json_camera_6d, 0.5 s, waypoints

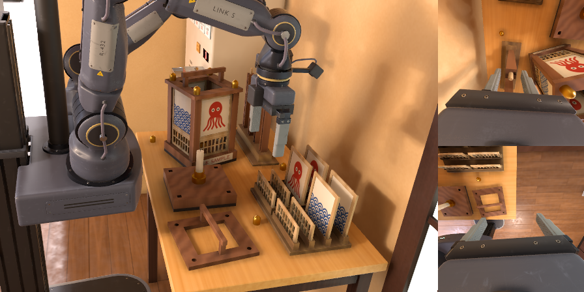R 97 -17 933, -7 89 44, 32 44 -84, 110. L 173 -188 1510, -6 89 44, -97 6 -25, 44. Base. Camera 756, 6 -89 -44
{"right": {"position": [0.097, -0.017, 0.933], "rotation": [0.944, -0.088, 0.319, 0.324, 0.440, -0.837], "gripper": 0.110}, "left": {"position": [0.173, -0.188, 1.510], "rotation": [0.252, 0.443, -0.860, -0.966, 0.057, -0.254], "gripper": 0.044}, "base": [0.000, 0.000, 0.000]}

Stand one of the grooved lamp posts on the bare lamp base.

{"right": {"position": [0.097, -0.017, 0.933], "rotation": [0.944, -0.088, 0.319, 0.324, 0.439, -0.838], "gripper": 0.110}, "left": {"position": [0.169, -0.142, 1.533], "rotation": [0.254, 0.443, -0.860, -0.965, 0.059, -0.254], "gripper": 0.044}, "base": [0.000, 0.000, 0.000]}
